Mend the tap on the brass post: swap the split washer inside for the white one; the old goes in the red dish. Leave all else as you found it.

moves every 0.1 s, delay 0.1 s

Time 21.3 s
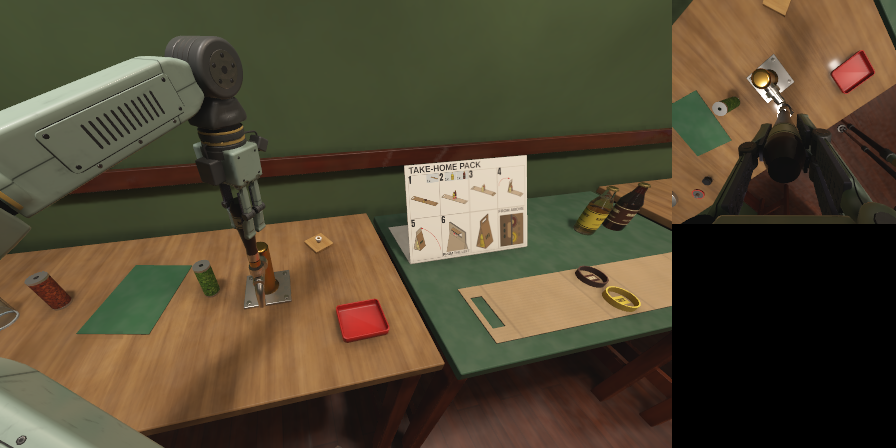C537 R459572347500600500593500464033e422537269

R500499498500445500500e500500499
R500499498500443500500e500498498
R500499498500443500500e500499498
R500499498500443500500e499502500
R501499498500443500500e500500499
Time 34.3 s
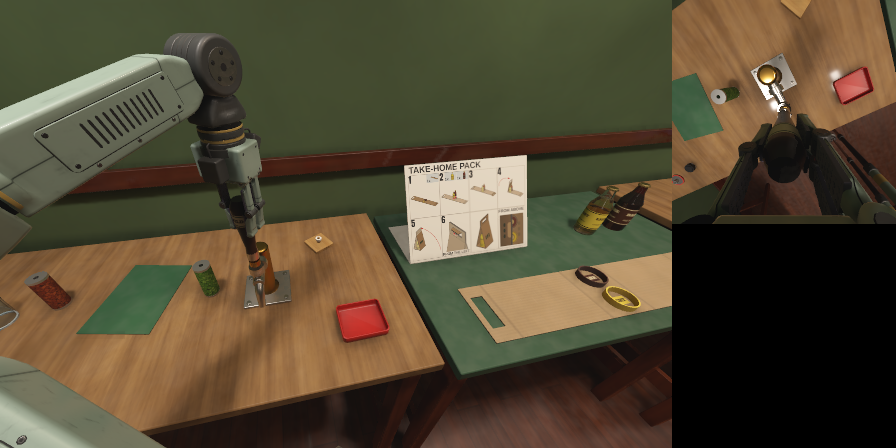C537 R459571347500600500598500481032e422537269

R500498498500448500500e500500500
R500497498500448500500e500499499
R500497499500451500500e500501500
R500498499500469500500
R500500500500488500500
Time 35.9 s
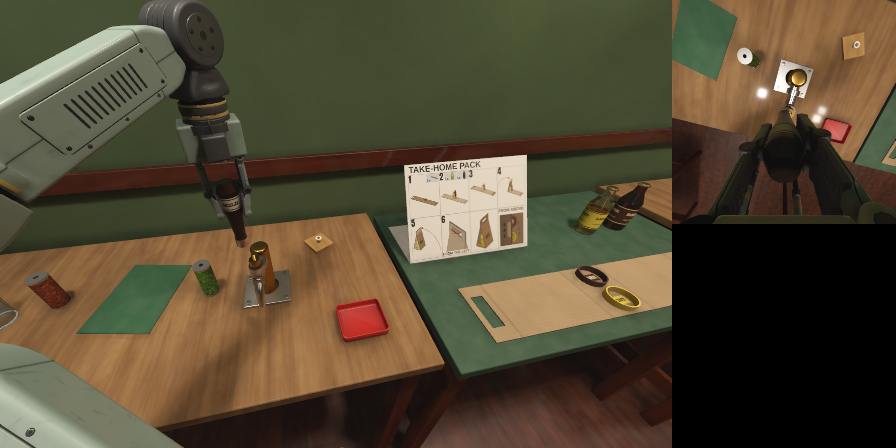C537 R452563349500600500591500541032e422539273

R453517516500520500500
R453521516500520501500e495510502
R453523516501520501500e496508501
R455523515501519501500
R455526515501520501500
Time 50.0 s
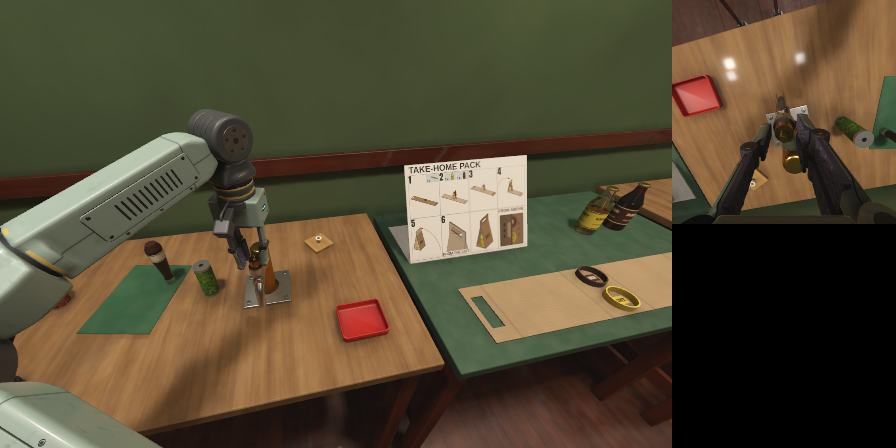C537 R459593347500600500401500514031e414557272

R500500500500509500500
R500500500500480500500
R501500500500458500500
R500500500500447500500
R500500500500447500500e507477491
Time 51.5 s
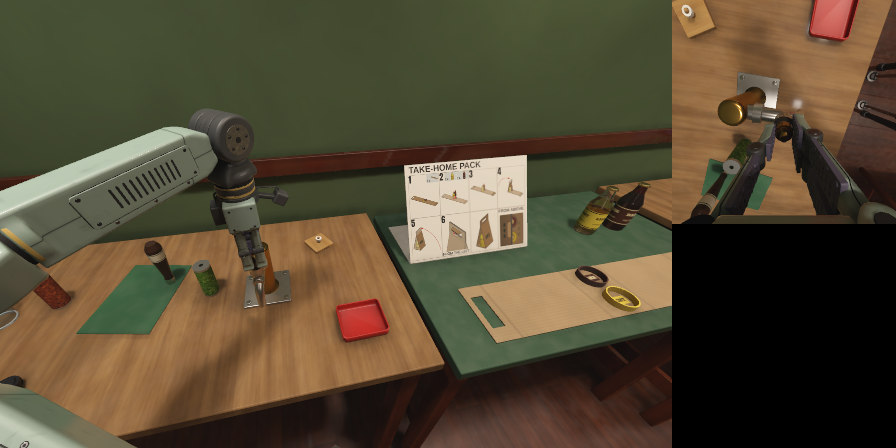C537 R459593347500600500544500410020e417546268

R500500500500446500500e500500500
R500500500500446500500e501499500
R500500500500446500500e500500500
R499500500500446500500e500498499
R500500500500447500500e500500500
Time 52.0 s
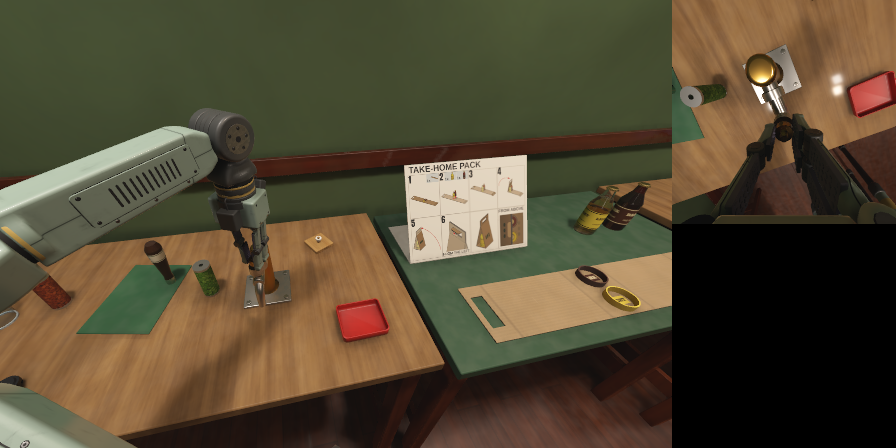C537 R459593347500600500599500488020e417546268

R500499500500446500500e500499499
R500499500500446500500e499503501
R500499499500445500500e500499499
R500498499500446500500e499502500
R500498499500450500500
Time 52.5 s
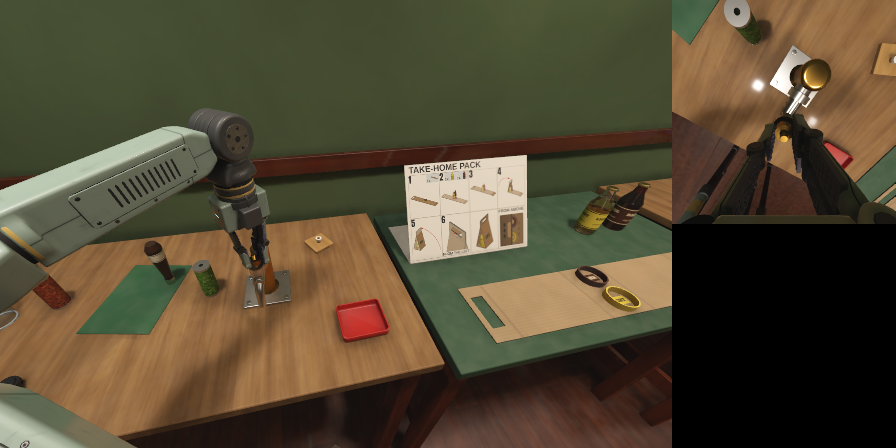C537 R459593347500600500565500576020e417546268

R500498499500468500500e502495498
R500498499500488500500
hold
hold
R500499499500501500510
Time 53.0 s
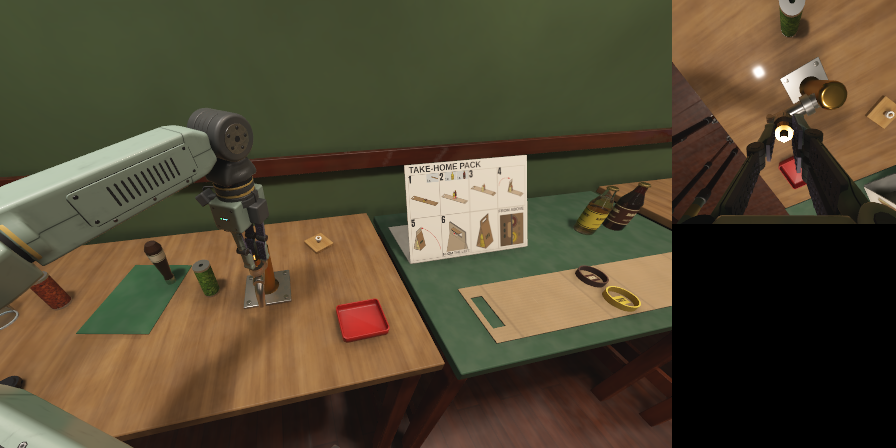C537 R459593347500600500531500595020e418545268

R500500499500504500500
R500500500500522500500
R500501501500542500500
R500501501500553500500
R500500500500554500500
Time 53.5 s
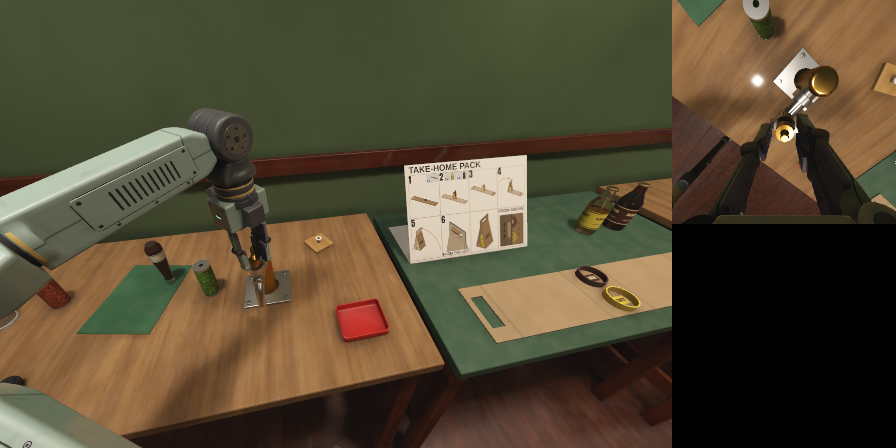C537 R459593347500600500567500574030e416548269

R500500500500554500500e497512506
R500500500500554500500e499506503
R500500500500554500500e499504502
R500500500500555500500e500500500
R500500500500554500500e500499500
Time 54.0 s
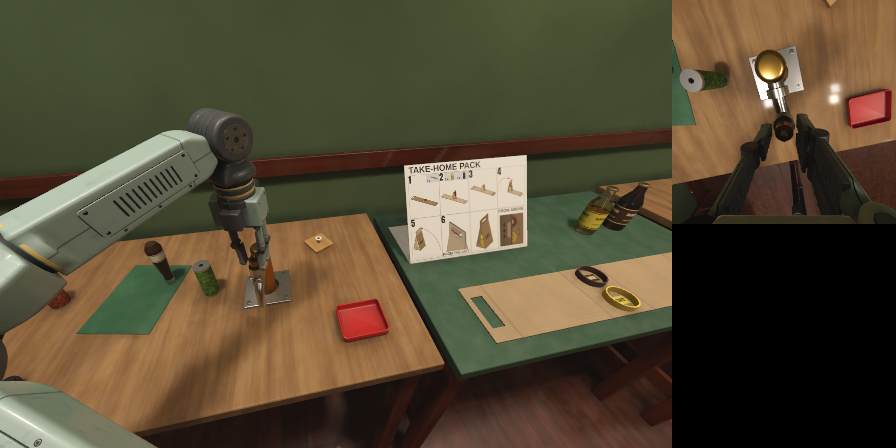C537 R458593347500600500599500486030e415555271

R500501500500554500500e501497499
R500500500500554500500
R500500500500555500500e500499499
R500500500500555500500e500500500
R500500500500554500500e501495498
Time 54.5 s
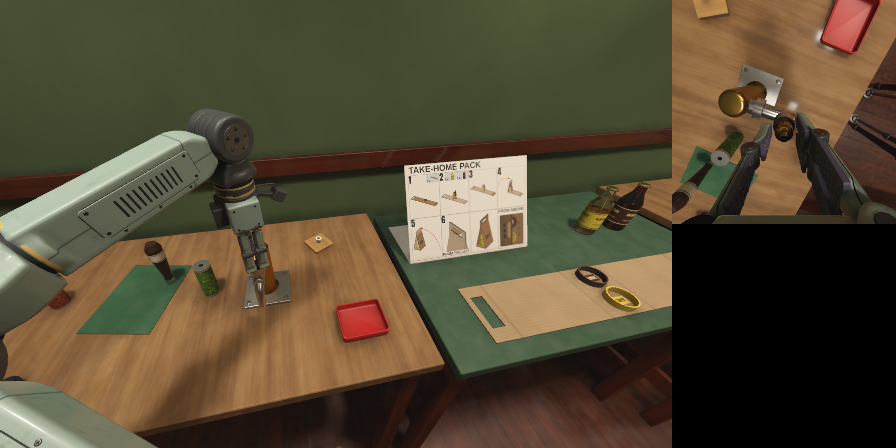C537 R459593347500600500543500410030e415555271

R500500500500555500500
R500500500500553500500e500500500
R500500500500554500500e500500499
R500499500500554500500e501496498
R500500500500554500500e500499499
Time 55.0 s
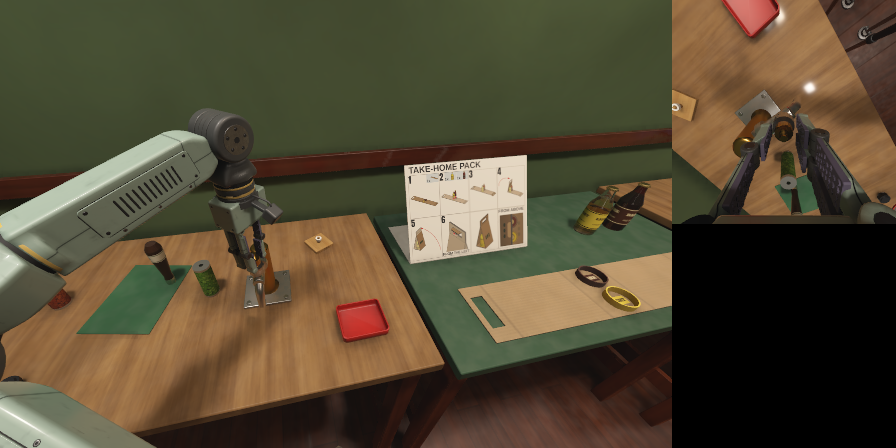C537 R458593347500600500448500414030e415554271

R500500500500555500500e499503501
R500500500500555500500e500501501
R500500500500554500500
R500500500500553500500e498512505
R500501500500551500469e498509503
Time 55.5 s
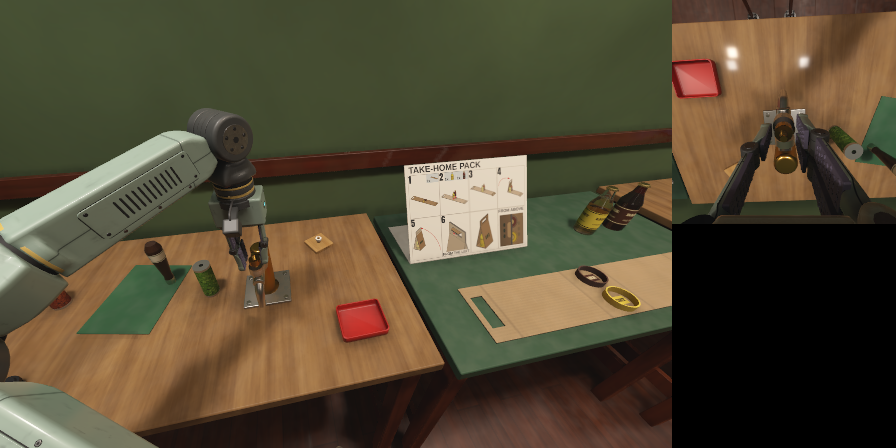C537 R458593347500600500400500496030e414556272

R500500500500532500500
R501500500500508500500
R501500500500479500500
R501500500500457500500e504481493
R500500500500446500500
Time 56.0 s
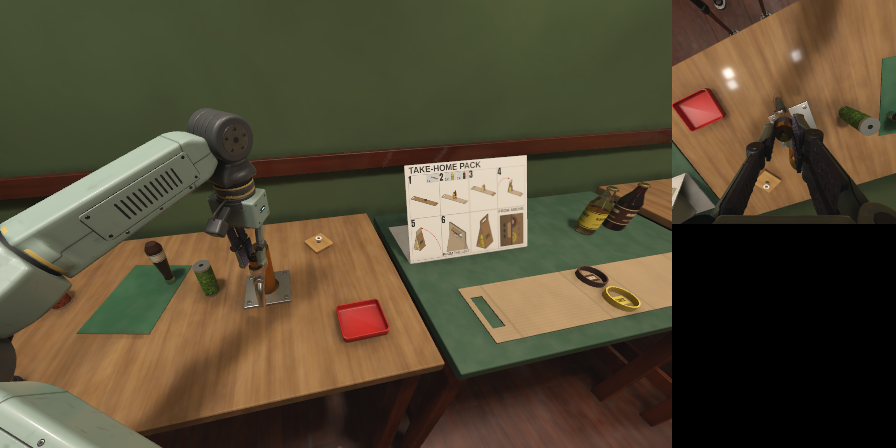C537 R459593347500600500401500512021e414557272

R500500500500445500500
R500500500500444500500
R500500500500443500500e505486495
R500500500500444500500e503492498
R500500500500444500500e501498500
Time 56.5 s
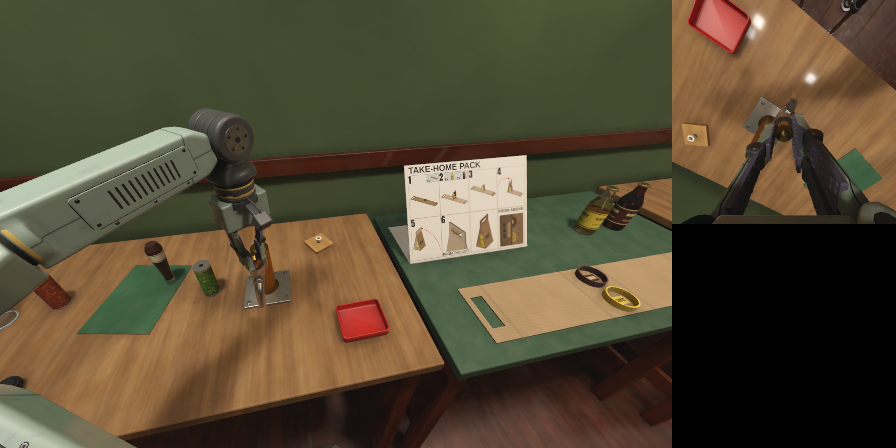C537 R459593347500600500438500422020e417547268

R500500500500445500500e501498500
R500500500500445500500e499504502
R500500500500444500500
R500500500500444500500e500500500
R499500500500444500500e499502501
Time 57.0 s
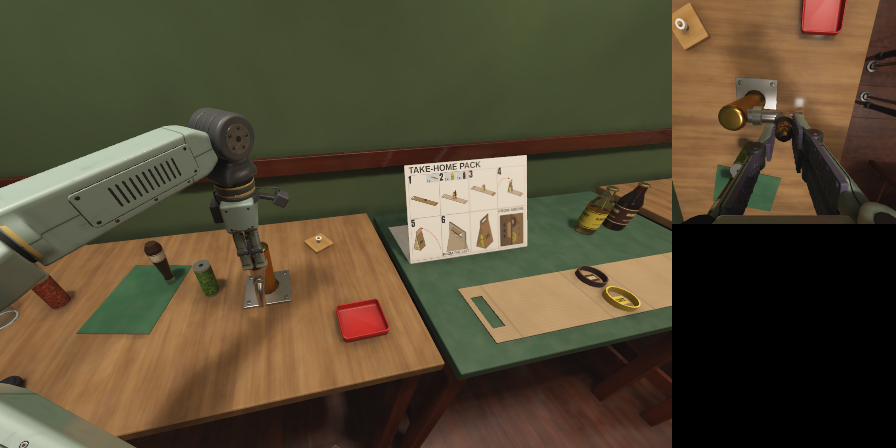C537 R459593347500600500534500406020e417546268

R499500500500444500500e498504501
R499500500500443500500e501498499
R499500500500445500500e500500499
R499500500500445500500e501498499
R500500499500444500500e500500499
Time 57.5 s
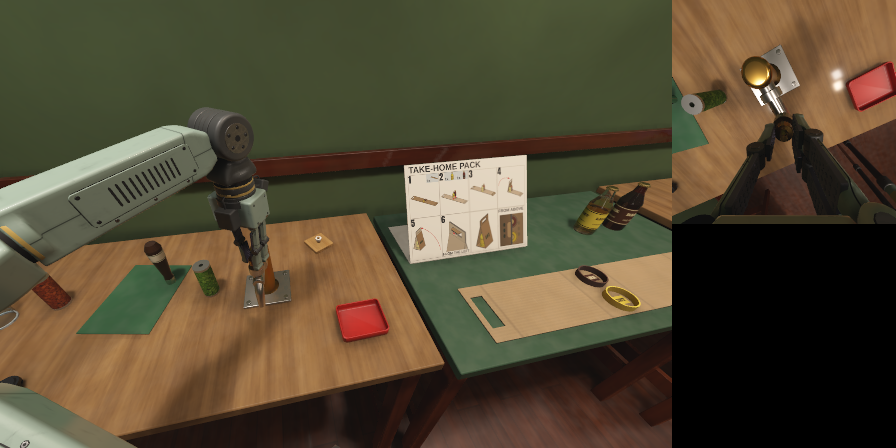C537 R458593347500600500598500480020e417546268

R500500499500444500500e499502500
R500500499500444500500e499501500
R500500499500443500500e500500500
R500500499500444500500e500499498
R500500499500444500500e499503501
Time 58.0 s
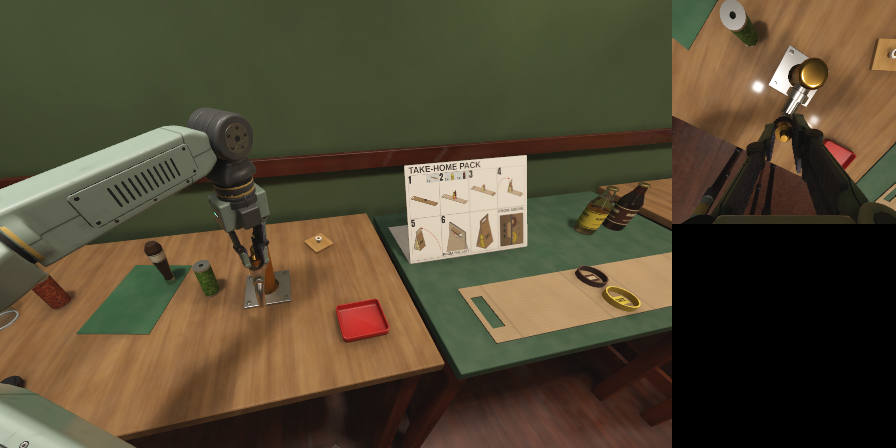C537 R459593347500600500568500573020e417546268

R500499499500444500500e501498499
R500499499500443500500e500500500
R500499499500443500500e502495498
R500498499500445500500e502495499
R500498499500448500500e502496499
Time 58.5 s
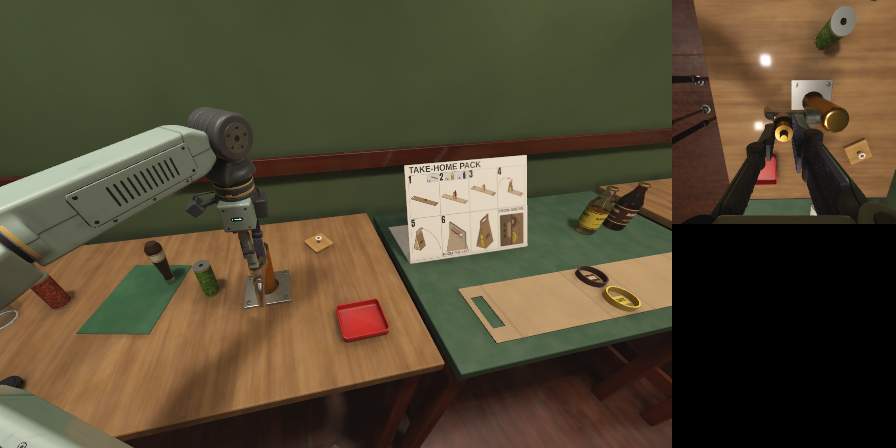C537 R459593347500600500473500596020e417545268

R500498499500466500500
R500498499500486500500
hold
hold
R500499499500501500510
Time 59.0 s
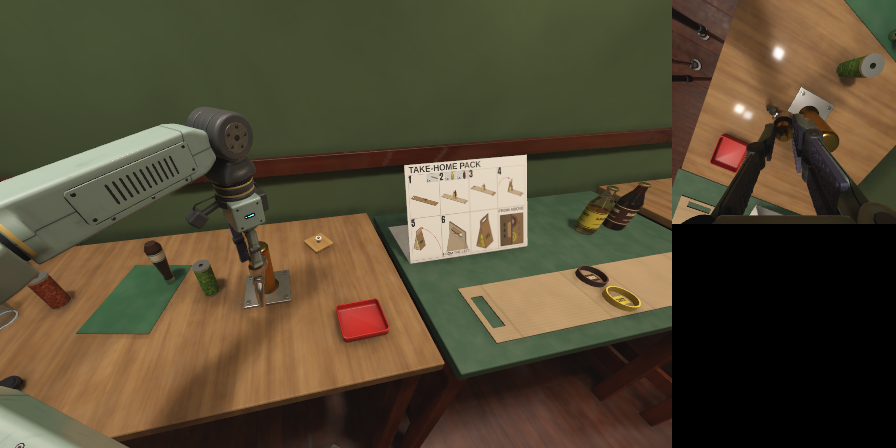C537 R459593347500600500437500578020e418544267

R500500499500505500500
R500500500500524500500
R500501501500544500500
R500501501500554500500e493524512
R500500500500557500500
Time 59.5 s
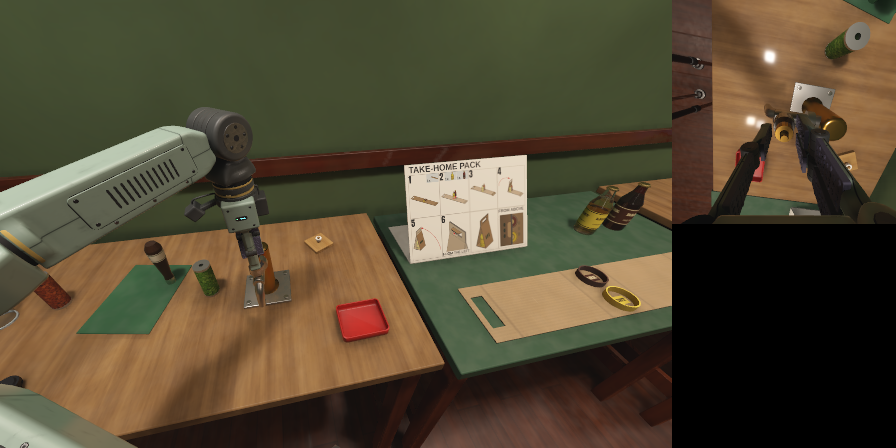C537 R458593347500600500475500597031e417547268

R500500500500555500500
R500500500500557500500e499505503
R501500500500557500500e501499501
R501500500500556500500e502496501
R500500500500556500500e500500500
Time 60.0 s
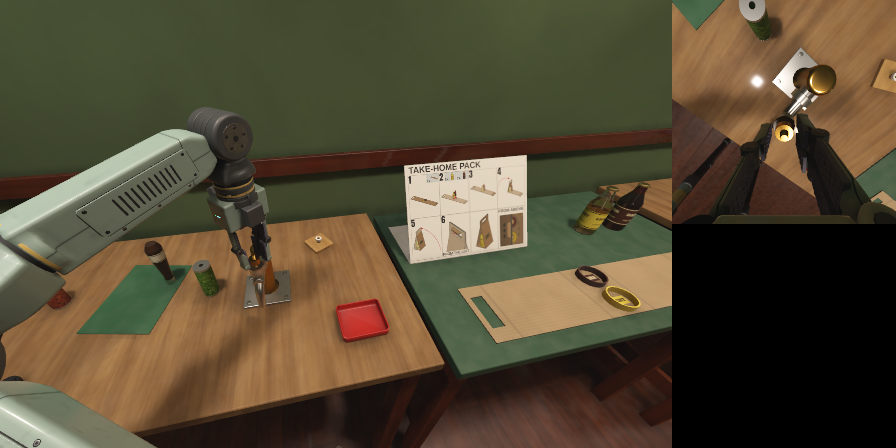C537 R459593347500600500570500571031e415554271

R499500500500555500500e501496499
R500500500500557500500
R500500500500556500500e500501501
R500501500500556500500e500501501
R500500500500556500500e501496498
